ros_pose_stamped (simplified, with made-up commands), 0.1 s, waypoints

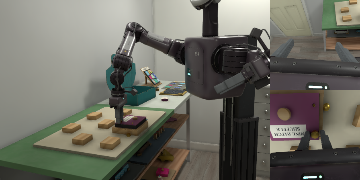R 470 -126 79, 0 0 -100, 59 80 0, 27. L 318 501 332, 76 -42 -49, -58 -78 -23, 110. Base. Camera 738 1137 491, -26 -94 -20, -96 28 -5
right_pose: {position: {x: 0.4698, y: -0.1258, z: 0.0786}, orientation: {x: -0.312, y: -0.950, z: 0.001, w: 0.000}}
right_gripper: {position: 0.0273}
left_pose: {position: {x: 0.3185, y: 0.5011, z: 0.3321}, orientation: {x: 0.799, y: -0.328, z: 0.500, w: 0.059}}
left_gripper: {position: 0.1100}
base: {forward: 0.0000, left: 0.0000, turn_left: 0.000}

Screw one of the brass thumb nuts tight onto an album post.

right_pose: {position: {x: 0.4701, y: -0.1262, z: 0.0789}, orientation: {x: -0.317, y: -0.949, z: 0.001, w: 0.001}}
right_gripper: {position: 0.0003}
left_pose: {position: {x: 0.3185, y: 0.5006, z: 0.3324}, orientation: {x: 0.799, y: -0.329, z: 0.500, w: 0.058}}
base: {forward: -0.0003, left: 0.0000, turn_left: 0.001}
